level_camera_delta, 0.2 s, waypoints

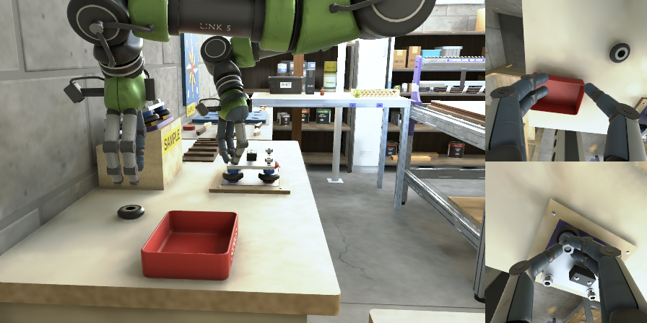R -23 221 938, 0 100 1, -48 -1 88, 8, tips 0 -13 144, 12 11 146, -12 13 146. L -167 159 609, 0 100 0, 0 0 100, 54, tips 0 36 145, 12 -35 146, -12 -35 146. Base. Camera 291, 0 24 97, 100 0 0

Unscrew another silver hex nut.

R502499501500432499492t500512495i500492497m500490496 L500500500500500500501t500500500i500500500m500500500 B500500500
